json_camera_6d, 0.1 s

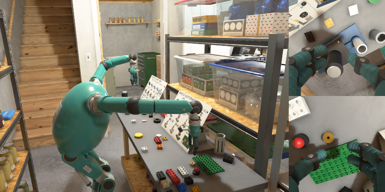R 257 282 1170, 3 96 28, 3 -28 96, 32, tips 0 -25 145, 12 24 147, -12 24 146. L -96 -118 2031, 3 96 28, -32 27 -91, 31, tips 0 25 145, 12 -23 147, -12 -23 147. Base. Camera 683, -3 -96 -27
{"right": {"position": [0.257, 0.282, 1.170], "rotation": [-0.999, 0.019, 0.032, 0.025, -0.278, 0.960], "gripper": 0.032, "thumb": [0.000, -0.025, 0.145], "index": [0.012, 0.024, 0.147], "middle": [-0.012, 0.024, 0.146]}, "left": {"position": [-0.096, -0.118, 2.031], "rotation": [0.948, 0.064, -0.312, -0.317, 0.271, -0.909], "gripper": 0.031, "thumb": [0.000, 0.025, 0.145], "index": [0.012, -0.023, 0.147], "middle": [-0.012, -0.023, 0.147]}, "base": [0.000, 0.000, 0.000]}

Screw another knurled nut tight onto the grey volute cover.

{"right": {"position": [0.256, 0.281, 1.170], "rotation": [-0.999, 0.020, 0.032, 0.026, -0.277, 0.961], "gripper": 0.032, "thumb": [0.000, -0.025, 0.145], "index": [0.012, 0.024, 0.147], "middle": [-0.012, 0.024, 0.146]}, "left": {"position": [-0.097, -0.118, 2.031], "rotation": [0.948, 0.062, -0.312, -0.317, 0.271, -0.909], "gripper": 0.032, "thumb": [0.000, 0.024, 0.145], "index": [0.012, -0.024, 0.147], "middle": [-0.012, -0.024, 0.147]}, "base": [0.003, -0.006, -0.003]}
